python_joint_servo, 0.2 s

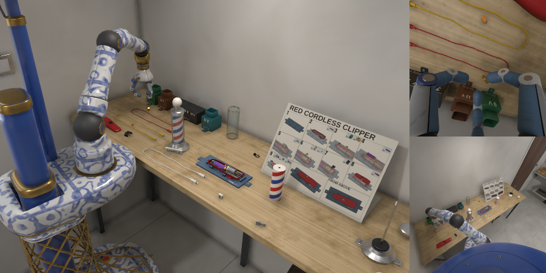R joints -39 39 -2 77 1 65 -51, 491 332 112, -1 -1 -100, 3 100 -1, 36, tips 0 -26 133, 23 13 133, -22 13 132. Torso joints 534. Base. Camera -342 -1126 872, 55 65 -52, 77 -64 1
arm.servo_j([-0.677, 0.682, -0.029, 1.342, 0.018, 1.131, -0.890])
arm.gripper.move(0.036)
arm.move_thumb(0.000, -0.026, 0.133)
arm.move_index(0.023, 0.013, 0.133)
arm.move_middle(-0.022, 0.013, 0.132)
torso.move(0.534)
base.move(0.000, 0.000, 0.000)

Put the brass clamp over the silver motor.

arm.servo_j([-0.703, 0.896, 0.011, 1.108, -0.013, 1.139, -0.961])
arm.move_middle(-0.022, 0.013, 0.133)
